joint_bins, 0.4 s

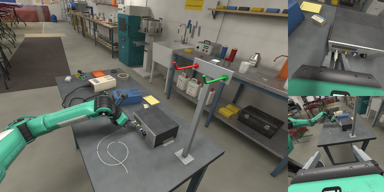R joints 61 27 -28 92 -71 89 -41, 606 -84 212, -12 90 -42, 99 14 1, 110. L joints 6 67 8 115 -126 73 28, 578 528 43, 67 8 -73, 12 -99 0, 30. Torso joints 517. Camera 327 -26 574, 42 75 -51, 89 -45 8

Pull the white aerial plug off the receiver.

128 128 128 128 128 128 128 255 129 128 127 128 128 128 128 1 128
